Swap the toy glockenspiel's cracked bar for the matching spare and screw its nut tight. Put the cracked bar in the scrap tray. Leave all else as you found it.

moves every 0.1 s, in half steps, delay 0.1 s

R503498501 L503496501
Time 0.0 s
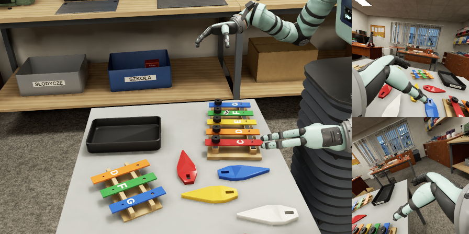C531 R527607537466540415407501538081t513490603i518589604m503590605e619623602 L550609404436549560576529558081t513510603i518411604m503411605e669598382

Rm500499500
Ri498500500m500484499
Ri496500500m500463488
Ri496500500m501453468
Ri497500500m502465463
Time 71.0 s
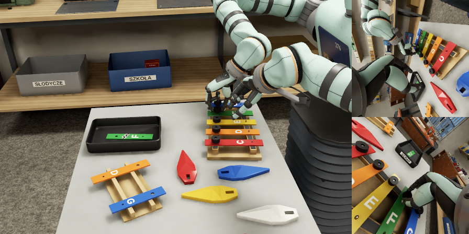C531 R526638486500600500400500504010t512523604i513553605m505537552e538571555 L531612439443582498504500400023t512485604i513436605m506463562e607582367

Rt501498500i500503500
Rt500496500i500505500
Rt500495500i500505500m500499505
Rt500498500
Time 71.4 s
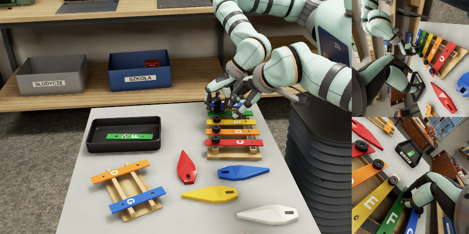C531 R526638486500600500400500504015t513520605i513557605m505537552e538571555 L531612439443582498504500400023t512485604i513436605m506463562e607582367

R502496504499486498500m500500505
R502496504499442498500m500500505
R501496502500404500500m500500505
R500496504498388501500m500499503
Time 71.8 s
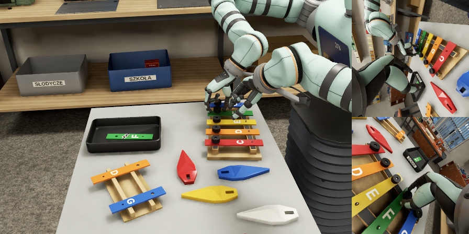C531 R527638486501600501403501475018t513518605i513560605m505536560e537575561 L531612439443582498504501400023t512485604i513436605m506463562e607582367

R502496504498386501500m500500502
R503498501498386501500
R502498499497388499500
R500496500497390499500
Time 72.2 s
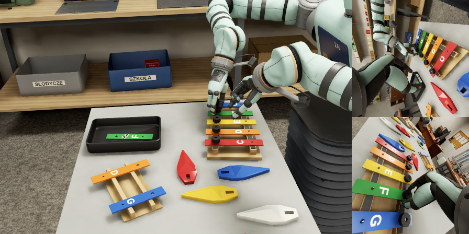C531 R527638486501600502446502416018t513518605i513560605m505536562e539586579 L531612440443582498504500400023t512485604i513436605m506463562e608582367

R500496500497390499500
R503496501497388499500
R504496500497386499500
R504496500497384499500
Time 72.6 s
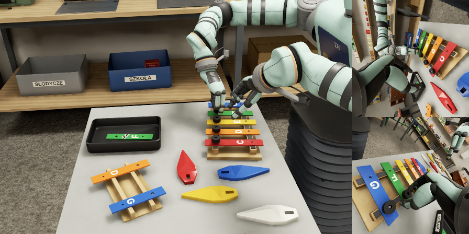C531 R526638486500600501537501407018t513518605i513560605m505536562e539593577 L531612439443582498504500400023t512485604i513436605m506463562e608582367

R504496500498392501500t500503500i500498500
R504496500500434500500t500505500i500492500
Rt499505500i500490500
R503498505501498502500t500505500i500495500
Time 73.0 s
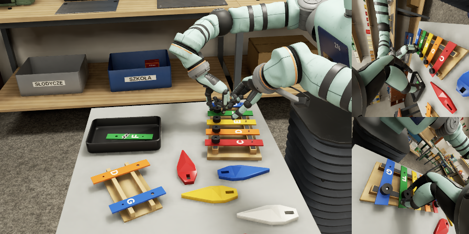C531 R527638485501600500584499445014t513520605i513558605m505536562e536596561 L531612439443582498504500400023t512485604i513436605m506463562e608582367

R502498504501510502500t500501500
R501498502501550502500t501505499i501496499m500500499
R501500502501592502500t501507498i501492497m500500497
R500500504500610500500e513482580
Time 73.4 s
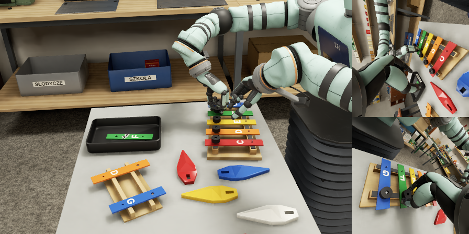C531 R527638485500600501567501426009t513523605i513553605m505536562e537596565 L531612439443582498504501400023t512485604i513436605m506463562e608582367

R500498504500614500500t501508498i501492498m500500497
R501496502498614501500m500500497
R501498502498610501500e506452523
R501498502498608501500m500500497
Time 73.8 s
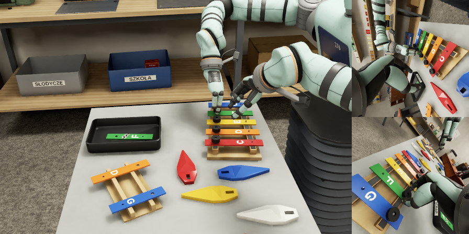C531 R526638486500600502488502401008t512524604i513553605m505536558e539588580 L531612439443582498504500400023t512485604i513436605m506463562e608582367

R501498502498610501500
R503498501500612500500
R503496501501614502500m500500498
R501496502501614502500
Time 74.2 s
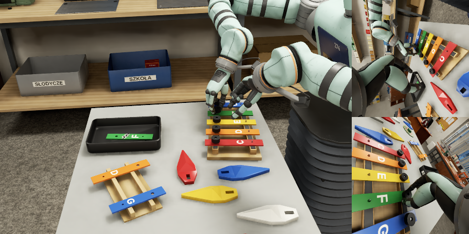C531 R526638486502600501418502442009t512523604i513553605m505536555e538580575 L531612439443582498504500400023t512485604i513436605m506463562e607582367

R501498502501612502500t502507499i501493498
R501496502502576504500t501503499i500497499
R501496502502526504500t500501500i500501500m500500501
R501496502502466499500t501500500i500502500
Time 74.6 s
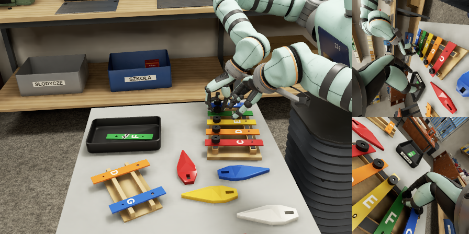C531 R526638486500600500400500504010t511522604i513552605m505536554e538570556 L531612439443582498504500400023t512485604i513436605m506463562e607582367

R503496501502416499500t501499500i500502500
R503496501500392500500t501498500i500503500
R503496501498386501500t500496500i500505500m500500501
R503498501498384501500t500496500i500506500m500499503
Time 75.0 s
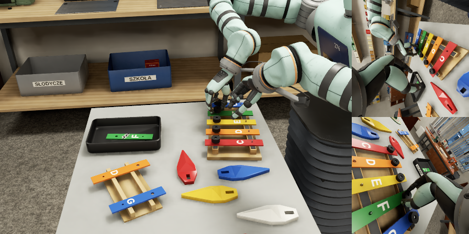C531 R526638486501600501417502445014t512520605i513556605m505536555e537578569 L531612439443582498504500400023t512485604i513436605m506463562e607582367

R503498501498386501500t501498500i500504500m500500505
R501496502497390499500t501500500m500500505
R501496502497390499500m500501504
R502496499497388499500
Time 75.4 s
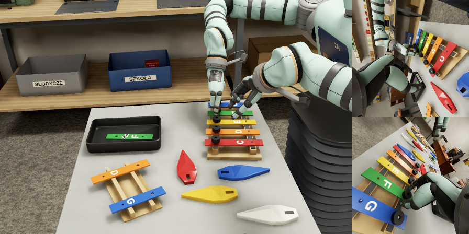C531 R526638486500600502486502401018t512517605i513560605m505536560e539586580 L531612439443582498504500400023t512485604i513436605m506463562e608582367

R504496498497386499500
R504496500497384499500m500500501
R505498502499384498500t500501500
R504498500500416500500t500505500i499495500
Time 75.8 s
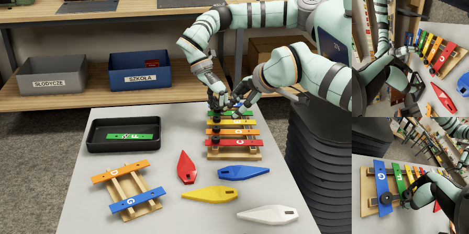C531 R527638486501600500567500426018t513518605i513560605m505537562e537595570 L531612439443582498504500400023t512485604i513436605m506463562e608582367

R503496501501464502500t500505500i500490500
R503496503501492502500t500505500i500495500
Rt500505500i500495500
R502498504500532500500t500502499
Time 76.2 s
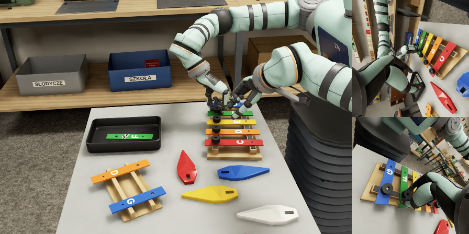C531 R527638486501600500584499446011t512522605i513554605m505536562e536595561 L531612439443582498504500400023t512485604i513436605m506463562e608582367

R501500502503580501500t501506498i501493498m500500498
R501498502501606502500t501508498i501491497m500500497e513484580
R499498503498614501500i501492497
R499498503498614501500t501509498i501492498m500500497
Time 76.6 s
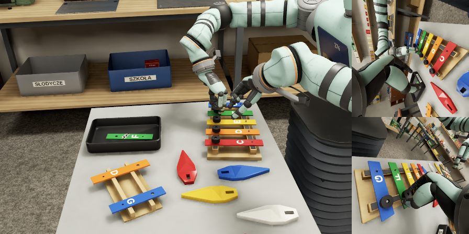C531 R527638485500600501549501413009t512523604i513553605m505537561e538594573 L531612439443582498504500400023t512485604i513436605m506463562e608582367

R501498502500612500500
R502498504500610500500m500500497
R502496504498608501500
R501498502498610501500
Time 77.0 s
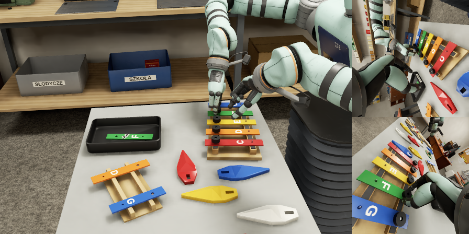C531 R526638486501600502457502410008t512524604i513553605m506537557e540582580 L531612439443582498504500400023t512485604i513436605m506463562e608582367

R501498502498614501500t502508498i501491497m500500498
R501498502501614502500
R501498502503614501500
R501496502501594502500t501505499i500496499
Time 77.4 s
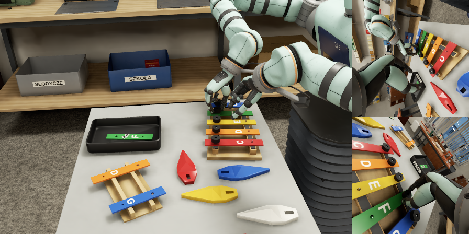C531 R526638486501600500407501463009t512523604i513552605m506537555e538574567 L531612439443582498504500400023t512485604i513436605m506463562e607582367

R503496501501548502500t500501500i500500501m500500501
Rt501500500i500502500
Rt501499500i500502500
Rt501498500i500502500
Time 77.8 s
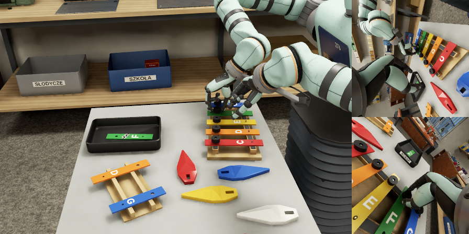C531 R526638486500600499400500505011t511521604i513553605m506537556e539567554 L531612439443582498504500400023t512485604i513436605m506463562e607582367

Rt501498500i500503500
Rt501495500i500506500m500500502
R501496502500482500500t501497500m500499503
R503496501500438500500t501499500m500500505
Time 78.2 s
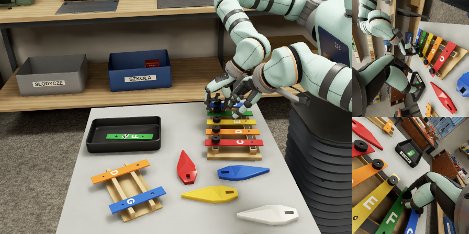C531 R526638486500600500400500503017t512518604i513558605m506537557e539567554 L531612439443582498504500400023t512485604i513436605m506463562e608582367

R503498501500402500500
R502498504500388500500m500500503
R502496504497386499500
R503496501497388499500
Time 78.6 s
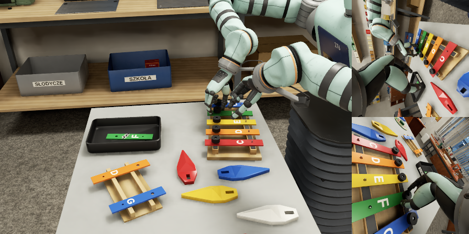C531 R526638486501600501423502436018t513518604i513560605m506536561e538578571 L531612440443582498504500400023t512485604i513436605m506463562e607582367

R502496499498392501500
R502496499497396499500
R501496502497396499500
R501498502497392499500
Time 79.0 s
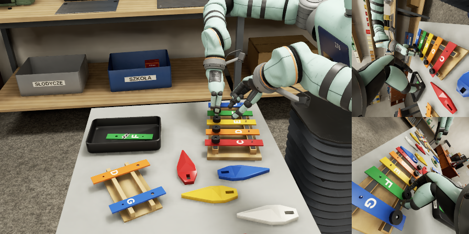C531 R527638486500600502484502401018t513518604i513560605m506536562e539584580 L531612439443582498504500400023t512485604i513436605m506463562e608582367

R503498501497386499500
R504496500497384499500
R506496499498388501500t500502500i500497500
R504496500500428500500t500508500i500495500
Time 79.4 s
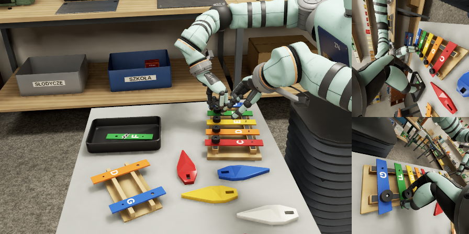C531 R526638486501600500563500423018t513518604i513560605m506536562e537594569 L531612439443582498504500400023t512485604i513436605m506463562e608582367

Rt500505500i500494500
Rt500505500i500494500
R504498505501506502500t500500499
R503498503501546502500t501504499i501496499
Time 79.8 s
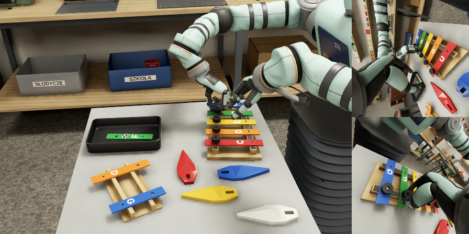C531 R527638486501600500584499446010t512522605i513554606m506536562e536594561 L531612439443582498504500400023t512485604i513436605m506463562e608582367

R501500502501590502500t501508498i501493497m500500498
R499498503500610500500t501509498m500500497e513480580
R499498503500614500500t501509498i500493498
R501498502498612501500m500500497
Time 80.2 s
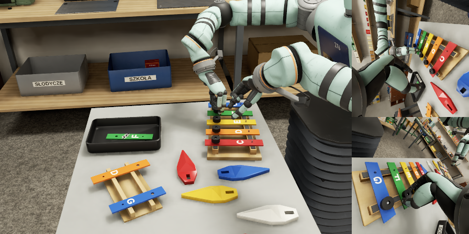C531 R527638486500600501543501410008t512523604i513553605m506536560e538592574 L531612439443582498504500400023t512485604i513436605m506463562e608582367

R501496502498608501500m500500497
R501496502498604501500i501493498
R503498501498604501500m500500497
R501498502498606501500
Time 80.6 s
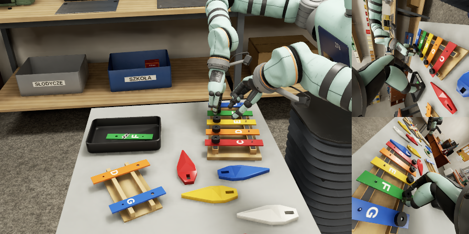C531 R526638486501600501454502411008t512524604i513553605m506536557e540580579 L531612439443582498504500400023t512485604i513436605m506463562e608582367

R500496500500612500500
R500498500500616500500m500501498
R501498502501616502500
R501496502501588502500t501504499i500497499m500500499
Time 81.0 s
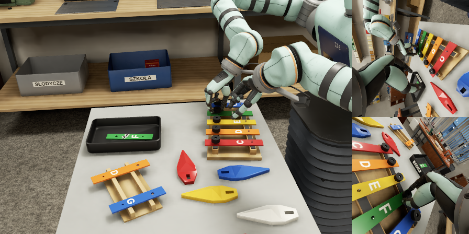C531 R526638486502600500406501465009t511523604i513553605m506537554e538572565 L531612439443582498504500400023t512485604i513436605m506463562e607582367

R500496500501542502500t501500500i500501500m500499501
R501496502503486501500t501500500
R501496502502430499500t501499500i500502500
R501496502499398498500t501499500i500503500
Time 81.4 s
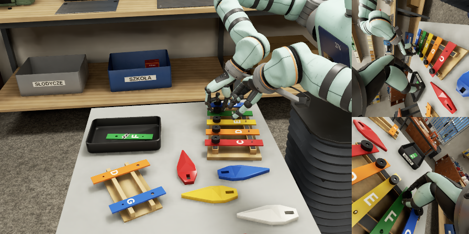C531 R526638486500600500400500497011t511522604i513554605m506536554e539567556 L531612439443582498504500400023t512485604i513436605m506463562e607582367

R503496503500386500500t500498500i500503500
R503498503498386501500t500497500i500503500e510544584
R503498501497390499500t500498500i500503500m500500502
R502496499497392499500i500503500m500500505
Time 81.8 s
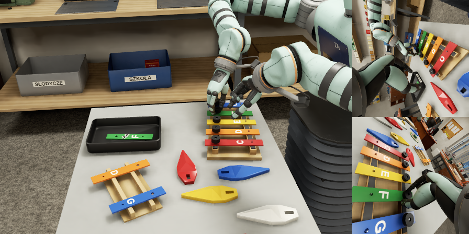C531 R527638486501600501442502419015t512519604i513557605m506536555e539578576 L531612439443582498504500400023t512485604i513436605m506463562e608582367

R500496500497394499500m500500505
R500496500497394499500t501500500m499501505
R502496499497392499500
R504496500497386499500
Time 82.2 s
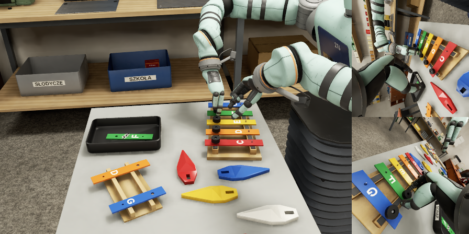C531 R526638486500600502508502400017t512518604i513560605m506536560e539586579 L531612439443582498504500400023t512485604i513436605m506463562e608582367

R504496500499384498500m500500501
R504496500499396498500t500503500i500498500m500500501
R504496500498438501500t500505500i500492500
Ri500491500
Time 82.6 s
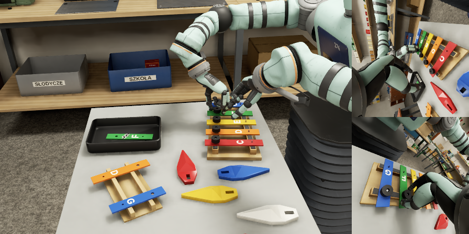C531 R527638486501600500579499439017t513519604i513560605m505536562e536593563 L531612439443582498504500400023t512485604i513436605m506463562e608582367

Rt500504500i500496500
R502498504503514501500t500499500i500496500
R501498502503556501500t501504499
R501500502500596500500t501508498i501493498m500500498e508490575
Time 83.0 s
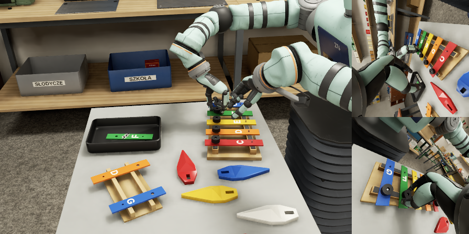C531 R527638485500600501579500438011t512521605i513553605m505537562e536593562 L531612439443582498504500400023t512485604i513436605m506463562e608582367

R500498504500612500500m500500497
R500498504500614500500t501509498i501492497
R501498502498608501500m500500497
R501496502498602501500i501492498
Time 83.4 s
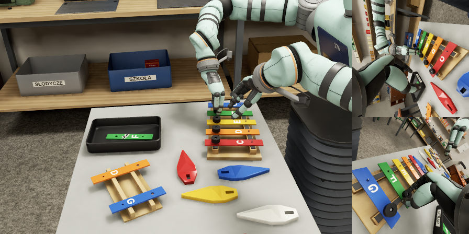C531 R526639486501600502508502400008t512524604i513553605m505537559e538587577 L531612439443582498504500400023t512485604i513436605m506463562e608582367

R503496501498600501500m500500497
R503498501498600501500
R501498502500602500500
R501498502501608502500t503508499i501492498m500500498
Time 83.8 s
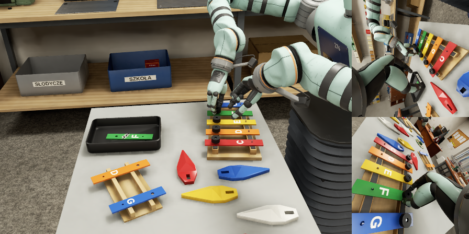C531 R526639486501600501437501423009t511523604i513553605m505537556e540576577 L531612439443582498504500400023t512485604i513436605m506463562e608582367

R501498502501614502500
R501498502501616502500
R501498502501590502500t501505499i500497499
R503498501503542501500t500501500i500501500m500500501
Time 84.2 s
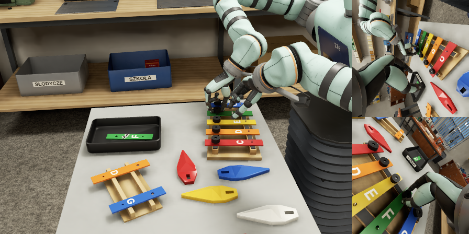C531 R526638486501600499401501486009t511522605i513552605m505537555e539567559 L531612439443582498504500400023t512485604i513436605m506463562e607582367

R503498501503510501500t501500500i500501500
Rt501498500i500502500
Rt501498500i500502500
Rt501497500i500503500
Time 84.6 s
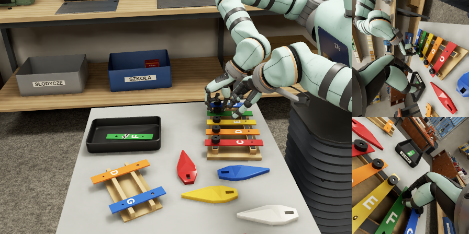C531 R526638486500600500400500505012t510521605i513554605m505537555e540564553 L531612439443582498504500400023t512485604i513436605m506463562e607582367

Rt502495499i500506500m500500502
R501498502500478500500i500506500m500499503
R501496502499434498500t502497500i500505500m500498504
R502496504499400498500t501500500i500503500m500500505
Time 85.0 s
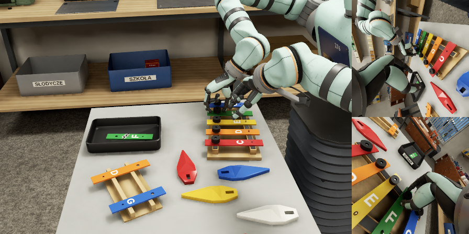C531 R526638485501600501400501491019t512517604i513560605m505536558e540565554 L531612439443582498504501400023t512485604i513436605m506463562e607582367

R502498504498388501500t500501500i500501500
R503496503498386501500t500502500i500499500
R503496501498392501500
R502496499497398499500
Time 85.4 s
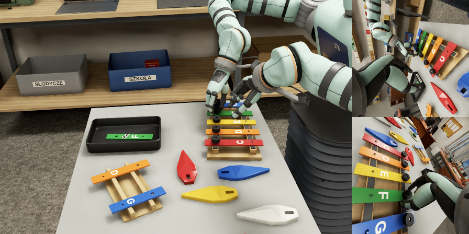C531 R527638486501600502440502420019t513517604i513561605m505536562e539576575 L531612440443582498504500400023t512485604i513436605m506463562e608582367

R502496499497400499500e500546515
R500496500497400499500
R501498502497394499500
R503498501497388499500
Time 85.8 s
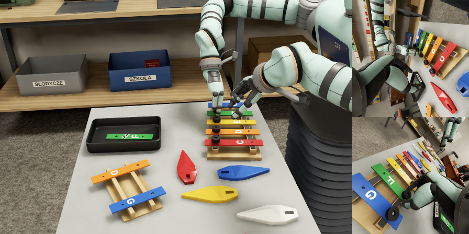C531 R526638486500600502512502401018t513518604i513561605m505536562e539585579 L531612439443582498504500400023t512485604i513436605m506463562e608582367

R504496500497384499500
R506496499500386500500
R504496500500424500500t500506500i500494500
R503496503500472500500
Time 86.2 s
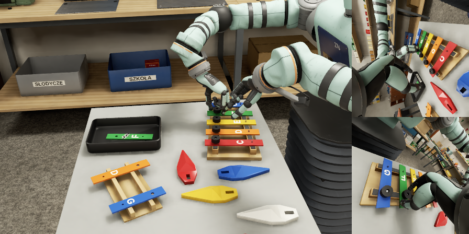C531 R527638485501600500581499442017t513518604i513560605m505536562e536593564 L531612439443582498504500400023t512485604i513436605m506463562e608582367

Rt500504499i500496499m500500499
R502498504501504502500t500498500i500498500m500500501
R503500501501542502500i500497500m500500501
R503500501501586502500
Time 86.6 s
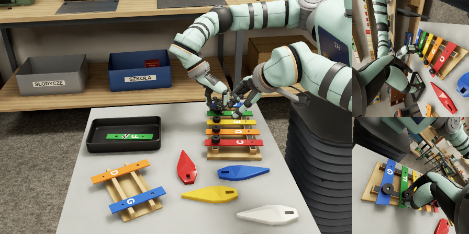C531 R527638486501600500584499445011t513522604i513555605m505536562e536594561 L531612439443582498504500400023t512485604i513436605m506463562e608582367

R500498504500608500500i500496500
R499498503500614500500t500503500i500499500m500500499
R499498503500612500500t501507499i501494498m500500498
R501496502498608501500t501508499i501493498m500500497
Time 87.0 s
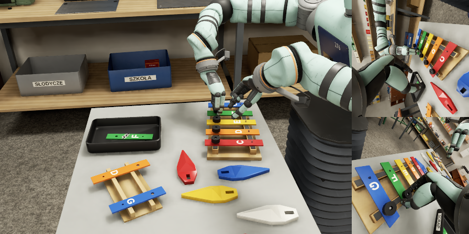C531 R527639486500600502524501403012t513520604i513554606m505536562e538590577 L531612439443582498504500400023t512485604i513436605m506463562e608582367

R503496501498604501500t501508499i501492498m500500497
R503496501498604501500m500500497
R501496502499606503500m500500497
R501496502501610502500e490462430
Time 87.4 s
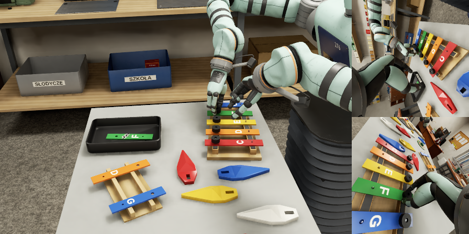C531 R526639486501600501439501421009t512523604i514554605m505537558e539579578 L531612439443582498504500400023t512485604i513436605m506463562e608582367

R499496503500614500500m500500497
R499496503500616500500
R502496504501596502500t512508499
R503496503501550502500t515505500i499500499m500500502
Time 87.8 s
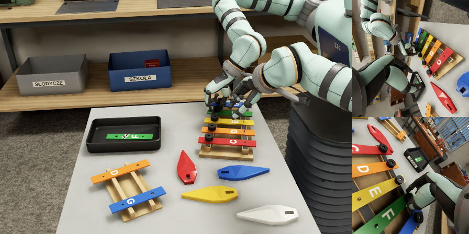C531 R526639486501600500400501491011t497521603i515551605m505537555e538569560 L531612439443582498504500400023t512485604i513436605m506463562e607582367

R503494501500492500500t515500501i499507500m500500505
R503494501500436500500t514498501i498509500m500499506
R501496502500402500500t513498501i498508500m500500505
R501498502499388498500t508499500i499504500e502554600
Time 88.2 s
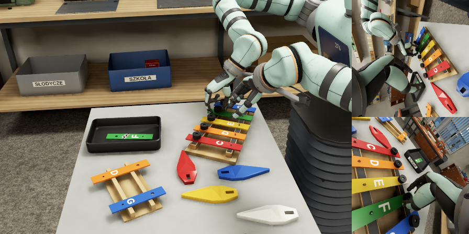C531 R526638486501600501402501481015t508518604i514557605m505536560e538569560 L531612439443582498504500400023t512485604i513436605m506463562e607582367

R503498501497386499500t505500500i499501500
R503496501497390499500
R502496499497394499500
R501496497496396500500t499501500e499554516
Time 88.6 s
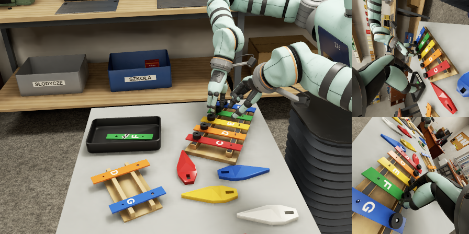C531 R527638486501600502457502410019t517517604i513560605m505536562e539578578 L531612439443582498504500400023t512485604i513436605m506463562e608582367

R500496500496398500500t497501500
R501496502497394499500
R504496500497388499500t496502500
R506496499499384498500t498501500
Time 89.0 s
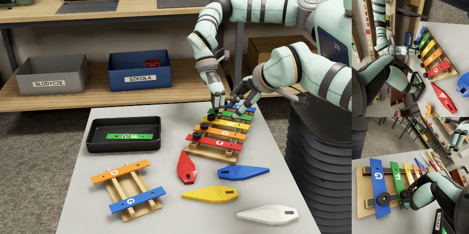C531 R526638486500600501535501406018t514518604i513561605m505536562e538589577 L531612439443582498504500400023t512485604i513436605m506463562e608582367

R504496500499390498500t499501500i500499500
R503496501497430499500t500507500i500493500
R503498501500474500500t500504500i500495500
R503496503501496502500t501505499i501495499m500500499
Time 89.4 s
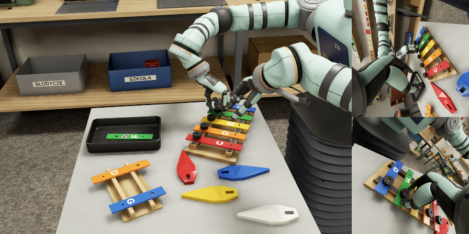C531 R527638485501600500584499446013t513521604i513557605m505536562e536594562 L531612439443582498504500400023t512485604i513436605m506463562e608582367

R502496504501508502500t500499500i500498500m500501500
R501498502500546500500i500497500
R501500502502590499500m500500501
R502500504500610500500
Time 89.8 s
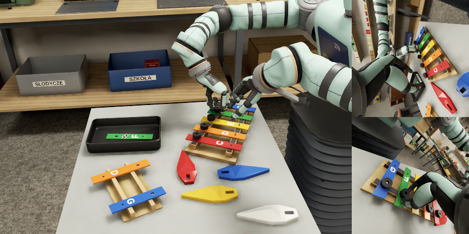C531 R527638485500600501569500428011t513521604i513554605m505537562e536594565 L531612439443582498504500400023t512485604i513436605m506463562e608582367

R501498502499614503500t500505499i500498499m500500499
R501498502498612501500t502509498i501494498m500500497
R503498501497608499500
R504498500497604499500t504508499m500500497
